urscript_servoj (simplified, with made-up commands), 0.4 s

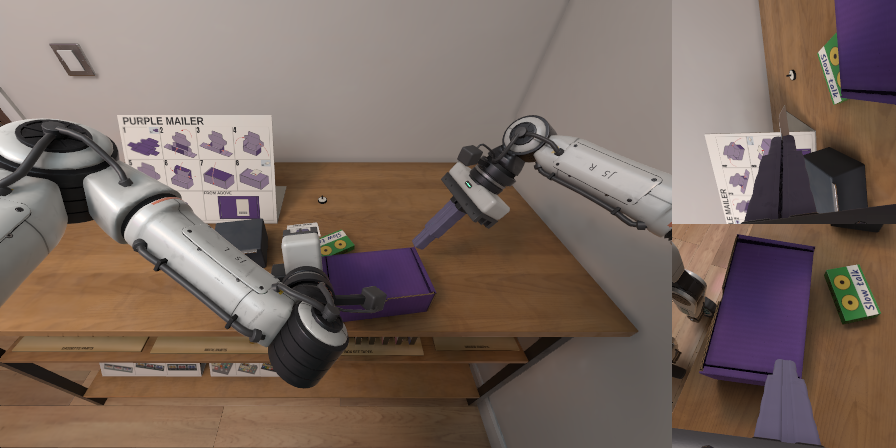R joints 80 35 -79 67 -70 82 -73, 551 -135 120, -11 49 -86, 97 23 0, 0. L joints 93 15 -116 128 25 -114 38, 488 105 175, 90 23 -38, -36 -10 -93, 0. Torso joints 393. Base. Head 6 43. Camera 153 8 527, 73 7 -68, 10 -99 0
right: servoj([1.4033, 0.6028, -1.3799, 1.1635, -1.2282, 1.4397, -1.2826])
right: rq_move(255)
left: servoj([1.6294, 0.2690, -2.0197, 2.2356, 0.4306, -1.9861, 0.6588])
left: rq_move(254)
set_torso([0.393])
set_base([0.000, 0.000, 0.0000])
set_head([0.1005, 0.7489])

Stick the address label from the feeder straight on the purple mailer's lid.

right: servoj([1.4108, 0.5991, -1.3831, 1.1660, -1.2330, 1.4436, -1.2737])
left: servoj([1.6509, 0.0394, -1.7991, 1.9388, 0.7877, -1.8368, 0.5473])
left: rq_move(255)
set_torso([0.391])
set_base([0.000, 0.000, -0.0002])
